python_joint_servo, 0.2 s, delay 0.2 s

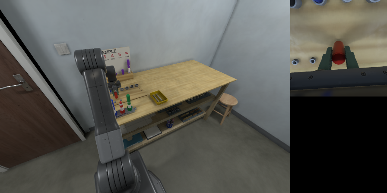R joints 7 53 62 0 65 -5, 668 -138 880, 0 0 -100, -2 -100 0, 26. Torso joints 421. Base. Camera -92 -39 1471, 67 -35 -65, -46 -89 0
arm.servo_j([0.119, 0.921, 1.082, 0.000, 1.138, -0.096])
arm.gripper.move(0.026)
torso.move(0.421)
base.move(0.000, 0.000, 0.000)

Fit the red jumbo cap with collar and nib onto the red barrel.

arm.servo_j([0.126, 0.763, 1.188, 0.000, 1.191, -0.103])
arm.gripper.move(0.001)
